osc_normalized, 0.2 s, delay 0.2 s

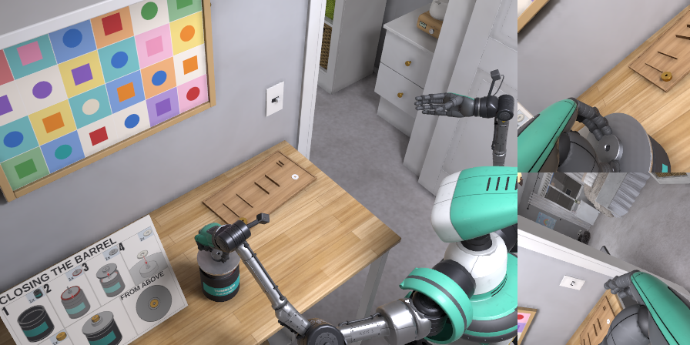R 449 -291 315, 50 86 -1, 79 -47 -39, 96, tips 15 -12 123, 21 106 124, 4 106 125, -13 107 122, -28 104 102. L 588 476 163, 1 0 -100, -99 16 -1, 33, tips 14 -18 124, 24 -66 125, 6 -67 125, -10 -43 56, -22 -42 51. Base. Camera -101 1040 1394, 48 -50 -72, -71 -70 1

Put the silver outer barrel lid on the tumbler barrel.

[0.000, 0.000, 0.000, 0.000, 0.000, 0.000, -1.00, 0.000, 0.000, 0.000, 0.000, 0.000, 0.000, 0.000, 0.000, 0.000, 0.000, 0.000, 0.000, 0.000, 0.000, 0.000, 0.002, 0.002, -0.025, 0.000, 0.000, 0.000, 0.62, 0.000, 0.000, 0.000, 0.000, 0.000, 0.000, 0.000, 0.000, 0.000, 0.000, 0.000, 0.000, 0.000, 0.000, 0.000, 0.000, 0.000, 0.000]
